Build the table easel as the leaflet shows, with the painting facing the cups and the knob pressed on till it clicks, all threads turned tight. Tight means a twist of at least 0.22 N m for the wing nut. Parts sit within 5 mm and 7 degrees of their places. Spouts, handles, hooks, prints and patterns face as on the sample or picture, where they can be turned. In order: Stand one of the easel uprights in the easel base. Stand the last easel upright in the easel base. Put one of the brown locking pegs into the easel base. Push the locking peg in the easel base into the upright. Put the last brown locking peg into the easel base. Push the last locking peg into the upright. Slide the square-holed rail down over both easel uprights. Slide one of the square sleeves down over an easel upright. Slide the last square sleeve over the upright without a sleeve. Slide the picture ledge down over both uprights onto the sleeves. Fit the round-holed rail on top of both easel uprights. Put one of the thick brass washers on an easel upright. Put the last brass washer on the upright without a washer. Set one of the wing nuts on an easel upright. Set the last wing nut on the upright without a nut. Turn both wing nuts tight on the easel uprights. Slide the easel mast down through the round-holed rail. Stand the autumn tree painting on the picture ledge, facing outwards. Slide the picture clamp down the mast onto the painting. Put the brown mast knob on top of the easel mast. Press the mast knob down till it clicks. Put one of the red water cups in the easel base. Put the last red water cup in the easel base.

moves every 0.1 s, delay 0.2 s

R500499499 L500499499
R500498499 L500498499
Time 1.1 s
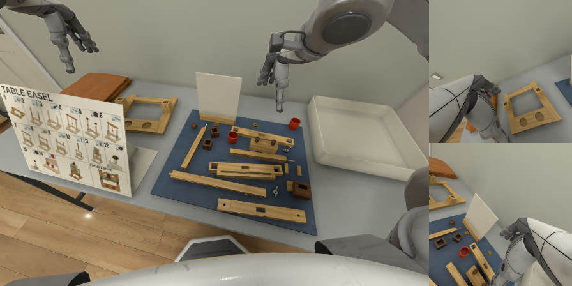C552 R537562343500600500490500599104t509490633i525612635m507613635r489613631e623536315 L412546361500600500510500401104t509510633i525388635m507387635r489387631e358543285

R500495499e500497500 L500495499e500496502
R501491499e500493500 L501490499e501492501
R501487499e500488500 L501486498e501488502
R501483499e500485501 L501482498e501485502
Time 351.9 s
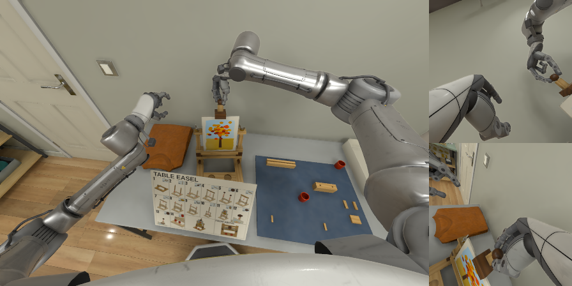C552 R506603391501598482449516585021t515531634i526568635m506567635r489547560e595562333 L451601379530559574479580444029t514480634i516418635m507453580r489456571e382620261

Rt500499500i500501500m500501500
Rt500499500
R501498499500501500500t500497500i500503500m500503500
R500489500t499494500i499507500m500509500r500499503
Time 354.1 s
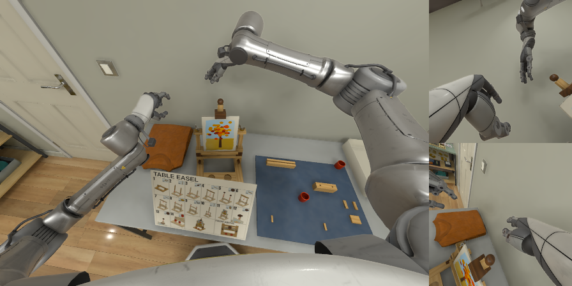C552 R506592393500598482449516585039t530603603i529653607m505663613r481651610e594556334 L451601379530559574480580444029t514480634i516418635m507453580r489456571e382620261

R501500498502499501500
R501502498505497504500i500501498e508505496
R497511496509494509500
R492526494514491514500i500500499
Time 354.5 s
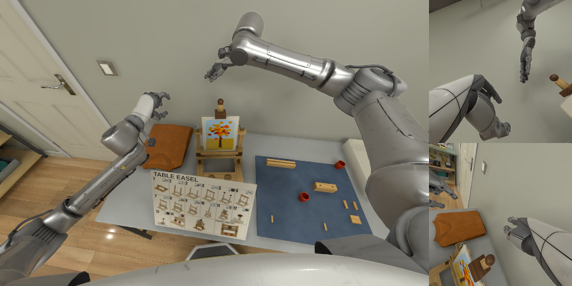C552 R506593393498599485448512584040t530605601i529655605m505666610r481656605e596557333 L451601379530559574480580444029t514480634i516418635m507453580r489456571e382620261

R490540492517488517500i500499501
R489548490518487518500
R490542490516489516500
R494528492511493512500
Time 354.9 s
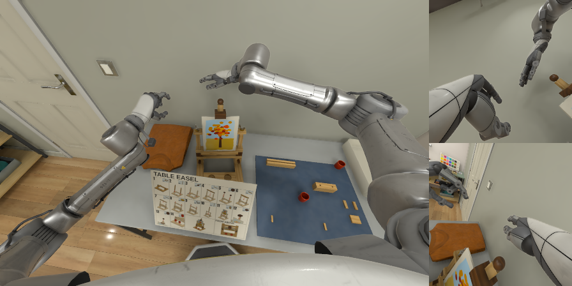C552 R501607391477597505436481574040t530605601i529655604m505666610r481656605e604576324 L451601379530559574479580444029t514480634i516418635m507453580r489456571e382620261

R498514495507496508500
hold
hold
hold
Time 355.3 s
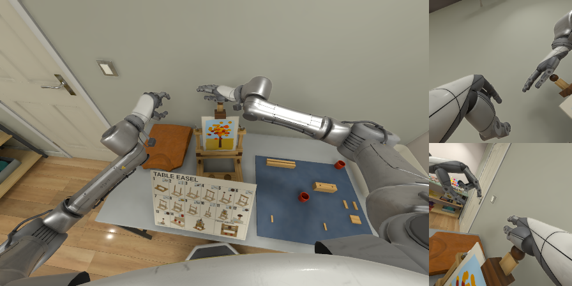C552 R499615390465593514434465566040t530605601i529655605m505666610r481656605e607587318 L451601379530559574479580444029t514480634i516418635m507453580r489456571e382620261

hold
hold
R499499499
hold
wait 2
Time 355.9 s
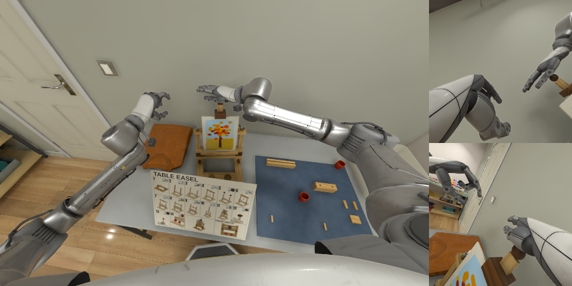C552 R499615390465593514434465566040t530605601i529655605m505666610r481656605e606588317 L451601379530559574479580444029t514480634i516418635m507453580r489456571e382620261

R500503498
R501508496
R501513495
R500515495
R500514495
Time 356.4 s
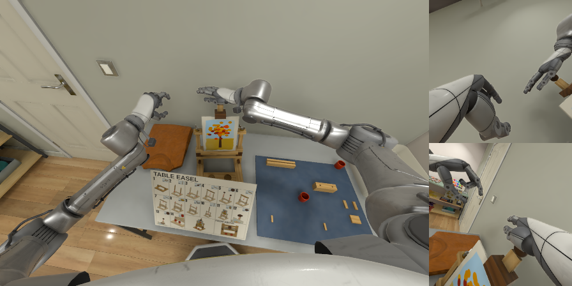C552 R499617389465593514434465566040t530605601i529655605m505666610r481656605e606589317 L451601379530559574479580444029t514480634i516418635m507453580r489456571e382620261

R501512494
R501510494
R501513495
R500515496
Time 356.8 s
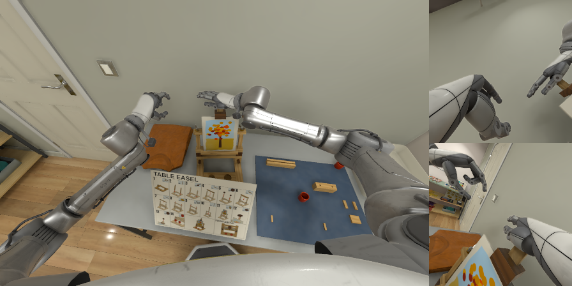C552 R499622388465593515434464566040t530605601i529655605m505666610r481656605e606593315 L451601379530559574479580444029t514480634i516418635m507453580r489456571e382620262

R501517497
R501519497498500501500
R501521497
hold
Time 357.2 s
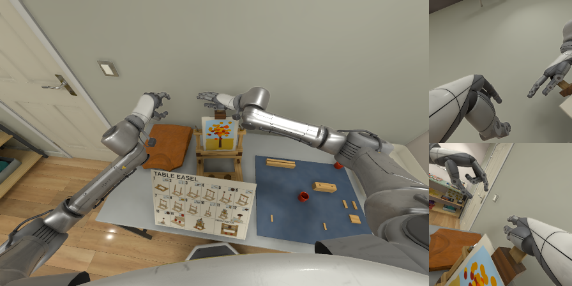C551 R499622388466593515433465565040t530605601i529655605m505666610r481656605e606593316 L451601380530559575479580444029t514480634i516418635m507453580r489456571e382621262

R501521497
hold
hold
R500514500
R500504503
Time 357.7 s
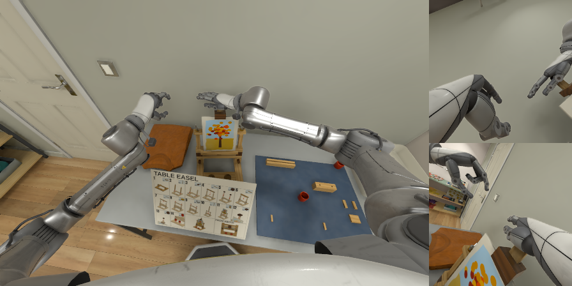C551 R499622388467593515432465565040t530605601i529655605m505666610r481656605e606592316 L451601380530559575480580444029t514480634i516418635m507453580r489456571e382621263

R500487507
R501469508
R506461501
R513466491
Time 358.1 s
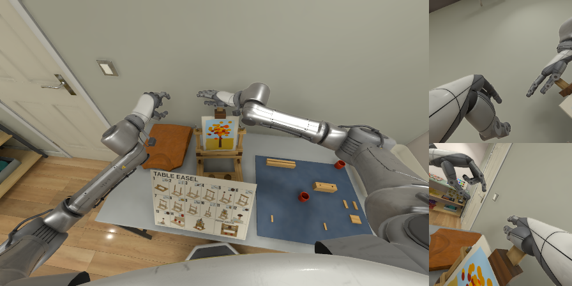C552 R499616390466593513433466566040t530605601i529655605m505666610r481656605e606588317 L451601379530560574479580444029t514480634i516418635m507453580r489456571e382620261

R522471481e525479492
R528474476
R525481479
R517488486
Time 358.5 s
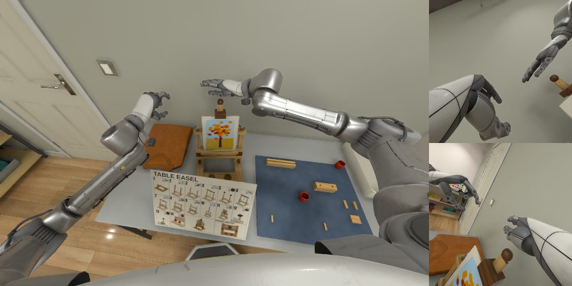C552 R506605385465593514434465566040t530605601i529655605m505666610r481656605e613581316 L451600379530559574480580444029t514480634i516418635m507453580r489456571e382620261

R507494493
R501498497
hold
hold
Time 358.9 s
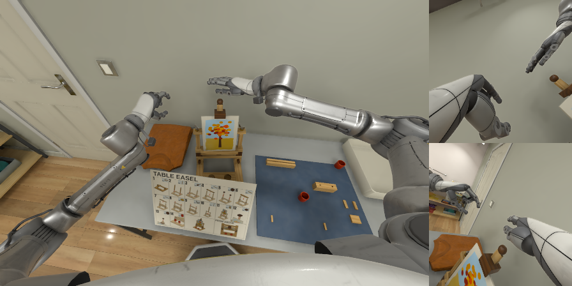C552 R511600381465593514434465566040t530605601i529655605m505666610r481656605e621576311 L451601379530560574479580444029t514480634i516418635m507453580r489456571e381620262

hold
Rt498491510i499495506m500497503r500498502
Rt491460529i499487513m501485513r501473519
Rt484423535i498471523m502466521r504424521
Rt482403521i497464523m502460520r507396484
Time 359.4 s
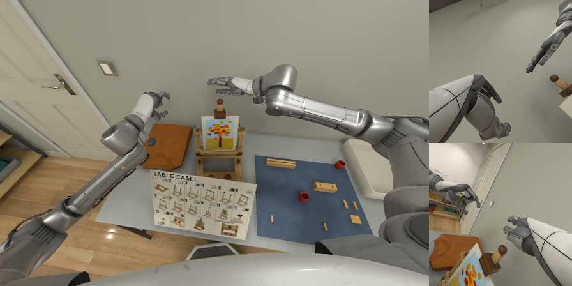C552 R511600381465593514434465566040t530603603i529654606m505665610r481656606e621576311 L451600379530559574479580444029t514480634i516418635m507453580r489456571e381620262

Rt488427506m501465512r507420448
Ri499485507m500479504r504465448
Rt497482496
Rm500497500r500500492
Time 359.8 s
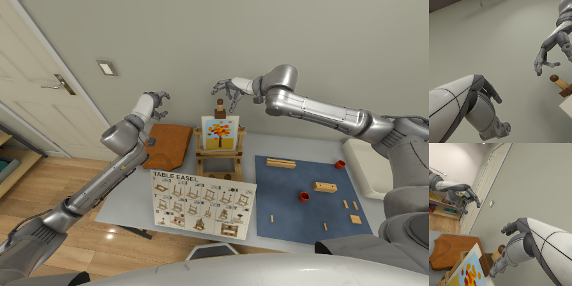C552 R511600381465593514434465566099t510502636i525615633m507618635r489544586e621576311 L451601379530559574479580444029t514480634i516418635m507453580r489456571e381620261

R501499498t500498499i500495501m500498500
R508498496500499500500t501505500i500492500m500495500
R518497493499499500500t501509500i500490500m500492500
R535496488497500501500t502510500i500490500m500490500
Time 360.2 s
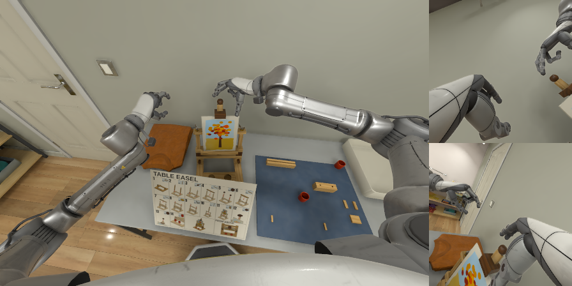C552 R512600380465593513433465566102t509492633i525609635m507612635r489543571e622575310 L451601379530559574479580444029t514480634i516418635m507453580r489456571e382620261

R550497484496502501500t502510500i500494500m500489500
R559500483495505500500t501506500i500494500m500489500
R562504484494507499500t501506500i500495500m500495500
R562508486494508498500t500502500i500499500m500500501
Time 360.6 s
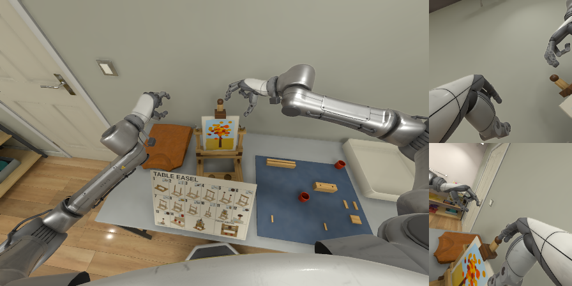C552 R525599376464593511434467567080t511503634i525598635m507601635r489543571e632568302 L451601379531559574479580444029t514480634i516418635m507453580r489456571e382620261

R562511487494509498500t500507500i500497500m500498500r500500499
R561513488494511498500t500501500i500499500m500498500r500500501
R560515489495511497500t500504500i500497500r500501500
R560518490495511496500t500498500i501500500m500499500r500500501
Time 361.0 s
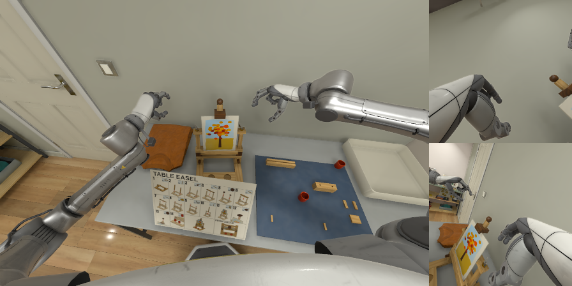C552 R551603371467594507442473577071t512509634i525595635m507596636r489543571e644555284 L451601379530559574479580444029t514480634i516418635m507453580r489456571e381620262

R560520491495512496500i501500500
R558522492495513497500i500501500
R557524493496513497500
R557526494496513496500
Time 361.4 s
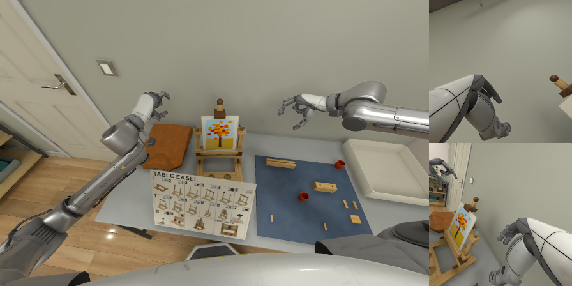C552 R577610367471596506455481588067t512510634i526593635m507594635r489543572e649543270 L451601380530559574479580444029t514480634i516418635m507453580r489456571e381620262

R557528494496514495500
R556529495497514495500
R555530496497514496500
R554532497497515496500
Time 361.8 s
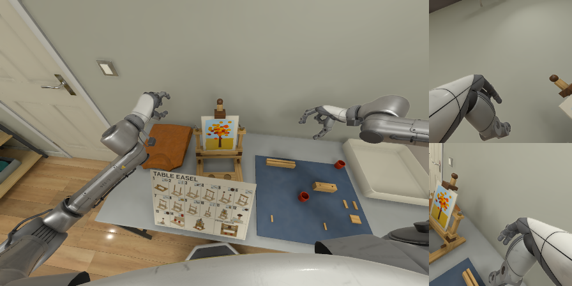C552 R602622364477597505473489596068t512509634i526593635m507593635r489543572e651538263 L451601380530560574479580444029t514480634i516418635m507453580r489456571e381620262

R552533498497515496500
R552535499497515496500
R551536500498516496500
R550537501498516495500
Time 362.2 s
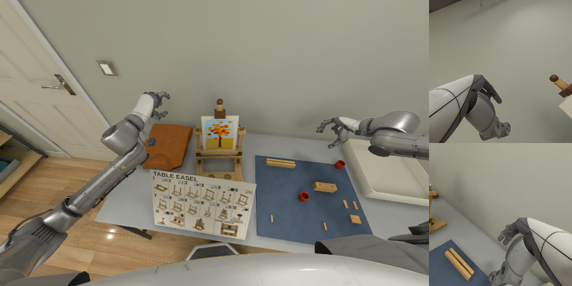C552 R626635363483598504493494600068t512509634i526593635m507593635r489543572e652544260 L451601380530560574479580444029t514480634i516418635m507453580r489456571e381620262

R550538501498516495500e497540502
R548539502498517495500e495542506
R547541502498518495500
R545543504499518495500
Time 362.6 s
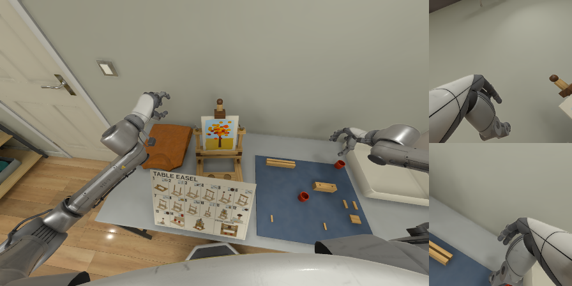C552 R648652364488599504516498599068t512509634i526593635m507593635r489543572e652558260 L451601380530560574479580444029t514480634i516418635m507453580r489456571e381620262

R544542505499519495500
R541544505498520495500
R536541505498519496500
R523531504498516496500
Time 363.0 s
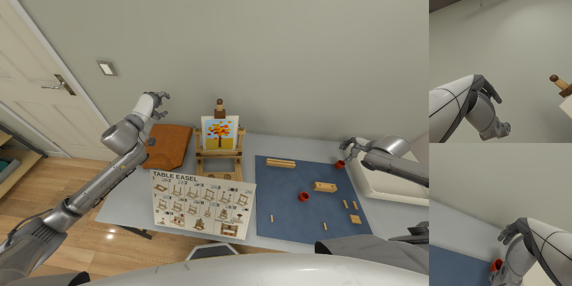C552 R671672365496600502544500590068t512509634i526593635m507593635r489543572e645581266 L451600380530560574479580444029t514480634i516418635m507453580r489456571e381620262

R511519503499512497500
R503508502
R499501501500502498500
hold
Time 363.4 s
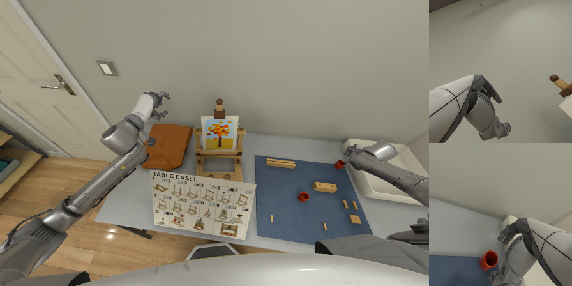C552 R681684366499600500561501579068t512509634i526593635m507593635r489543572e638592272 L451601379530560574479580444029t514480634i516418635m507453580r489456571e381620261

hold
hold
hold
R498498499
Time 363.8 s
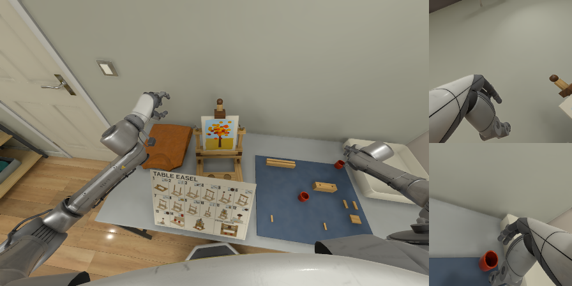C552 R681684367501600500562500578068t512509634i526593635m507593635r489543572e638593272 L451601380530560574479580444029t514480634i516418635m507453580r489456571e381620262

hold
hold
R499498499
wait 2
R499505499t501504500i500496500m500497500
R499512499t501506500i500494500m500495500
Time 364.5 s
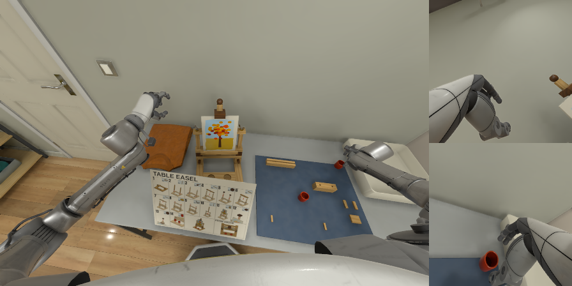C552 R681684367501600500562500578068t512509634i526593635m507593635r489543572e638593272 L451601379530560574479580444029t514480634i516418635m507453580r489456571e381620262

R499518499m500495500
R500519499t501505500i500495500m500495500
R500515499t501504500i500495500m500495500
R499509499t501504500i500495500m500495500
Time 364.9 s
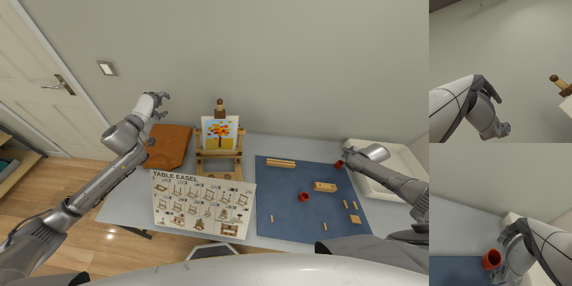C552 R681690367500600500562500579058t513514634i526588635m507588635r489543572e634598275 L451601380530560574479580444029t514480634i516418635m507453580r489456571e381620262

Rt501504500i500495500m500495500
R499499498i500495500m500495500
Rt500503500i500495500m500495500
Rt500503500i500495500m500495500
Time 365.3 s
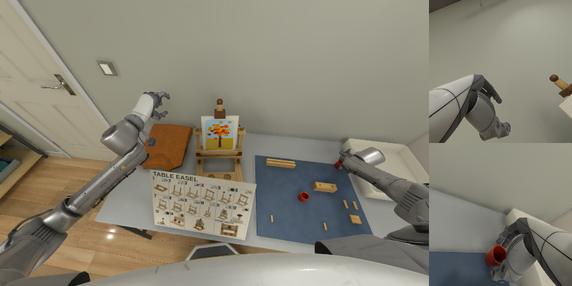C552 R681694367500600500562500579048t513518634i526582635m506583635r489543572e632600277 L451601379530560574479580444029t514480634i516418635m507453580r489456571e381620262

Rt501503500i500495500m500495500
Rt501503500i500495500m500495500
R499498499500501500500t501503500i500495500m500495500
Rt500499500i500501500m500495500
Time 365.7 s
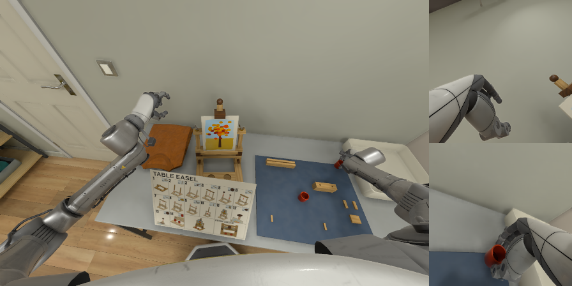C552 R681694367501600500562500578037t514522634i526575635m506576635r489543572e632600277 L451601379530560574479580444029t514480634i516418635m507453580r489456571e381620262

Ri500501500m500495500
Rt500502500i500498500m501500500
Rt501509499i499495499m500499499r500500498
Rt501512499i499494499m500498499r500500497
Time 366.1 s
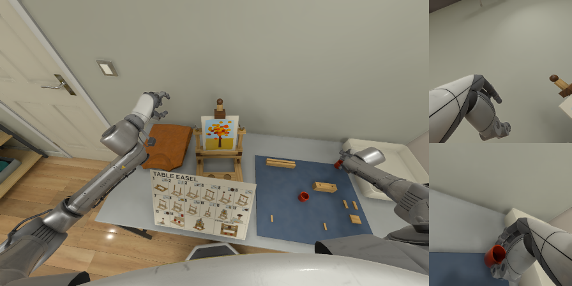C552 R681694367500600500563500578036t514521634i526575636m506571636r489543572e632600277 L451601379530560574479580444029t514480634i516418635m507453580r489456571e381620262

Rt501509499m500497499r500500497
Rt501509499i500494499m500496499r500500497
R499498498t501510498m500495498r500500497
Rt501511498r500500497
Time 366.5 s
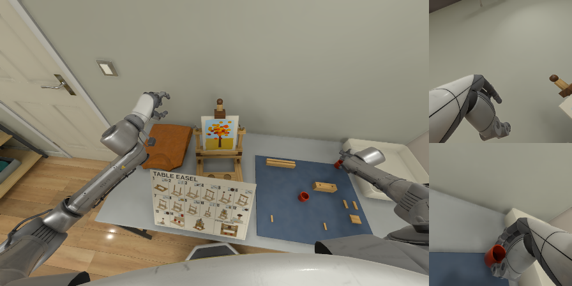C552 R681694367500600500563500578033t514523634i525573636m507572635r489543569e632600277 L451601379530560574479580444029t514480634i516418635m507453580r489456571e381620262

Rt501513498i499492498m500493498r500500497
Rt501513498r500501497
R498495498500499500500t501514497r500501497
R498488497499499499500t501514497r500501497
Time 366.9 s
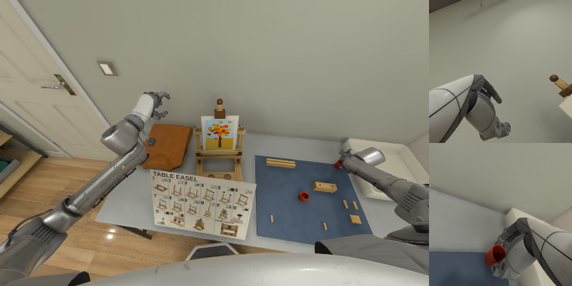C552 R681694366500600500563500578032t514524634i526573636m507571635r489543565e632600276 L451601379530560574479580444029t514480634i516418635m507453580r489456571e381620262

R494482492495496498500t501515497i498492498r500501498
R485482485489491496500t501515497i498491498m499493497r500501498e518473492
R470485479484485496500t502517496m499492497r500502499e519468493
R452488477481480497500t502517496i499490498
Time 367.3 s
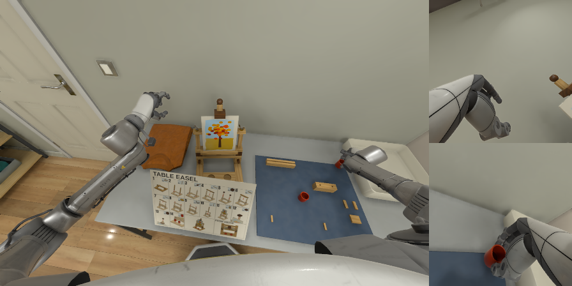C552 R680690365502600497561501580032t514524634i526573636m507571635r489545562e635596273 L451601379530560574479580444029t514480634i516418635m507453580r489456571e381620262

R440491479480478499500t502517496
R435493482482478501500t501517496
R433495486484478502500t501517496
R432495488486478503500t501517496
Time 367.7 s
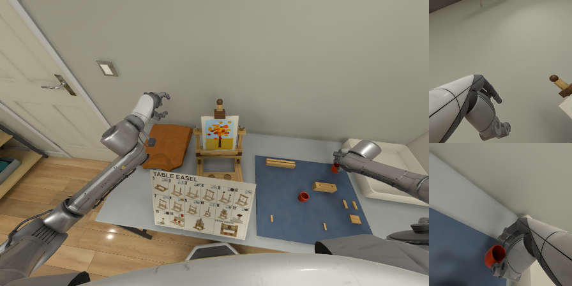C552 R660685355512595472535522591032t514524634i526573636m506571635r489547561e643583271 L451601380530559574479580444029t514480634i516418635m507453580r489456571e381620262

R431496491487478504500t501517496
R431495493489479504500t501517496e493499519
R431496494490479505500t501517496
R430496495492479505500t501517496i498490497
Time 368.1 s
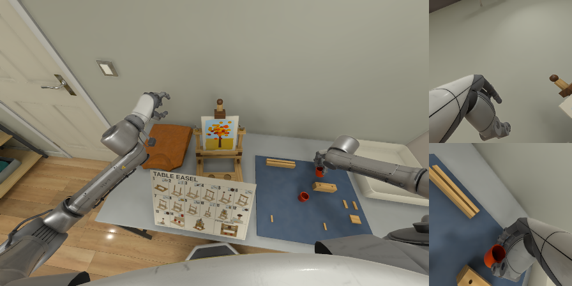C552 R632683351520589460505540591031t514524634i526573636m506570635r489547561e642581276 L451601380530560574479580444029t514480634i516418635m507453580r489456571e381620262

R430497496493479505500t501517496
R431496497494479505500t501517496
R432496497495479505500t501517496
R432496498496479505500t501517497
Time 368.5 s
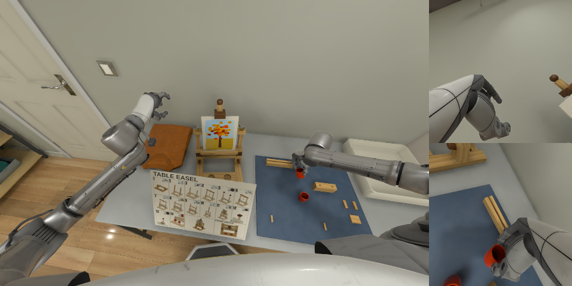C552 R608682349527586457479548585031t514524634i526573636m506570635r489547561e639583282 L451601379530560574479580444029t514480634i516418635m507453580r489456571e381620262

R432496498497479505500t501517497e477513527
R432496498498480506500t501517497
R432497498498480506500t501517496m500493498
R433497498499480506500t501517496
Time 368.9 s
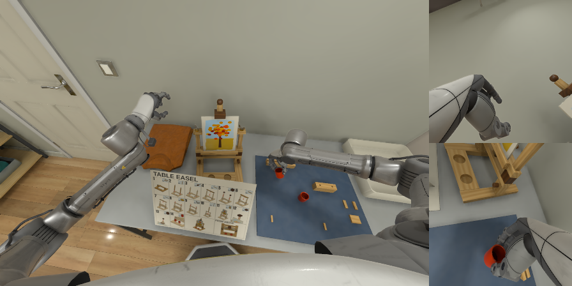C552 R576681349535586463448551569032t514524634i526573636m506570635r489547561e628590294 L451601379530560574479580444029t514480634i516418635m507453580r489456571e381620262

R434497497500480506500t501517496
R433498496501480506500t501517496
R434499497501480507500t501517496
R435500497502480507500t501517496
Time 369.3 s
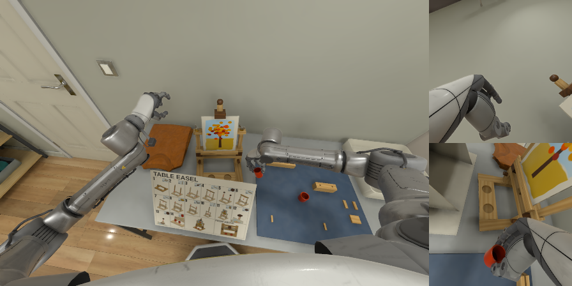C552 R548680348537589473426546549031t514524634i526573636m506570635r489547561e615597304 L451601379530560574479580444029t514480634i516418635m507453580r489456571e382620261

R435502496503480508500t501517496
R435503495503480508500t501517496e460510519
R437505495503480508500t501517496
R440509495504480509500t501517496
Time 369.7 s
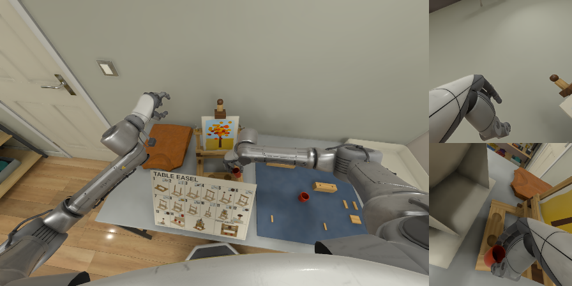C552 R520681348534593486411537526031t514524634i526573636m506570635r489547561e599603312 L451601379530560574479580444029t514480634i516418635m507453580r489456571e382620261

R451511496504483508500t501517496
R468511497503488506500t501517496
R485509498502494503500t501517496
R496505499501498502500t501517496
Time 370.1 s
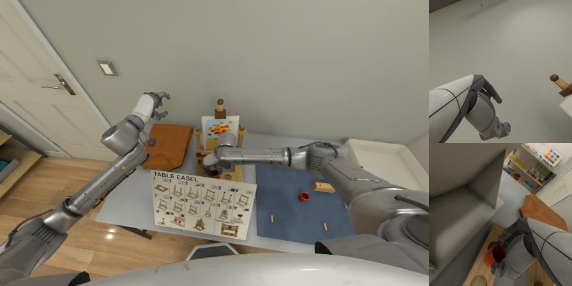C552 R497685347526596499404526502031t514524634i526573636m506570635r489547561e585607316 L451601379530559574480580444029t514480634i516418635m507453580r489456571e382620261

Rt501517496
Rt501517496
Rt501517496
Rt501517496
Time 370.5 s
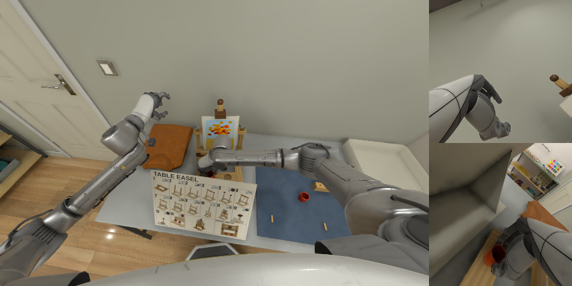C552 R494687347524597501403524499031t514524634i526573636m506570635r489547561e583608316 L451601379530559574480580444029t514480634i516418635m507453580r489456571e382620261

Rt501517496
R502499499t501517496
Rt501517496
R502500499t501517496
Rt501517496
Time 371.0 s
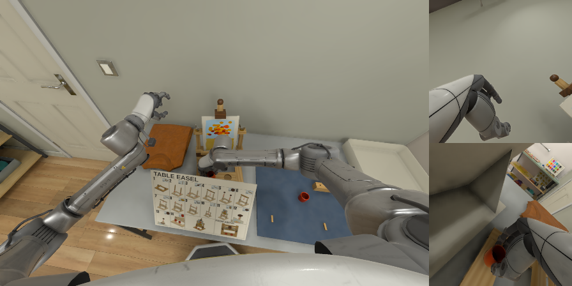C552 R494687347524597501403524499031t514524634i526573636m506570635r489547561e584608316 L451601379530559574480580444029t514480634i516418635m507453580r489456571e382620261

Rt501517496
Rt501517496
R501501500500500501500t501517496
R501504501499500503500t500517496
R501506501499500504500t500517496
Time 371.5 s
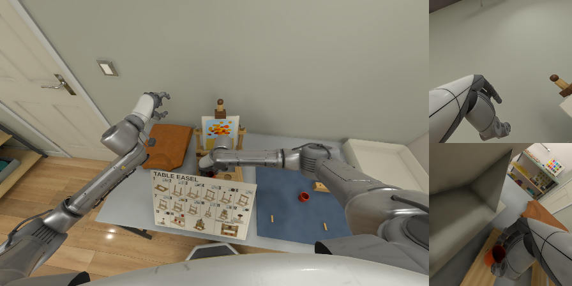C552 R495688347524597501403524499031t514524634i526573636m506570635r489547561e584608316 L451601379530559574480580444029t514480634i516418635m507453580r489456571e382620261

R501506501499500503500t500517496
R499504500499500502500t500517496
R496501499t500517496
R495500498t500517496
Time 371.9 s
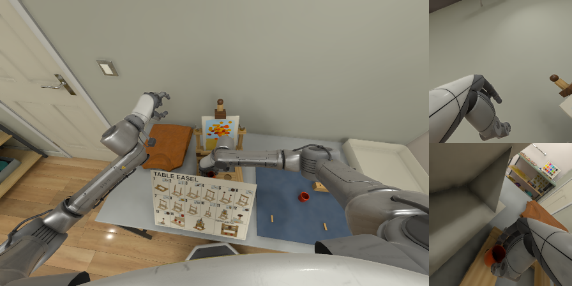C552 R494691348519598499402519499031t514524634i526573636m506570635r489547561e584609315 L451601379530559574479580444029t514480634i516418635m507453580r489456571e382620261

R495499499t500517496
R497499499500500501500t500517496
R500499499500500503500t500517496
R503500499500500506500t500518496m500494498
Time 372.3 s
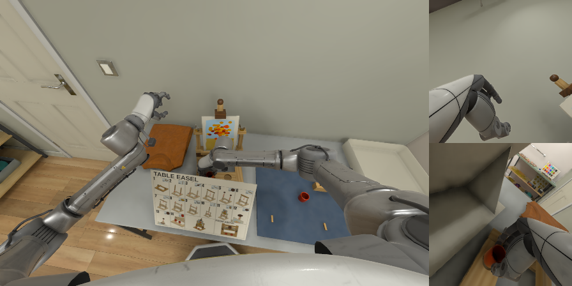C552 R492691348519598499402519499032t514524634i526572636m506570635r489547561e582609315 L451601379530559574480580444029t514480634i516418635m507453580r489456571e382620261

R504500499500500509500t500518496i499491498
R505500499500500511500t500518496
R506501499500500512500t500518496
R506501499500500511500t500518496
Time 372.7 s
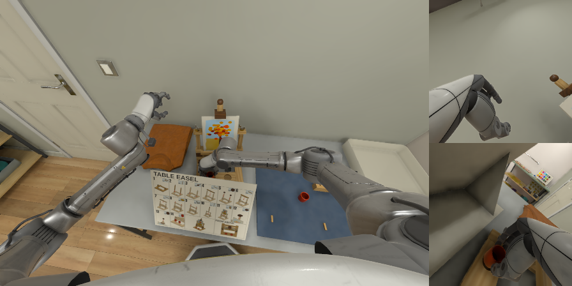C552 R493691348508600499400508499032t514523634i526572636m506570636r489547561e587610312 L451601379530559574479580444029t514480634i516418635m507453580r489456571e382620261

R504500499500500508500t500518496
R503502499500500505500t500518496
R503504499t500518496
R502505499t500518496
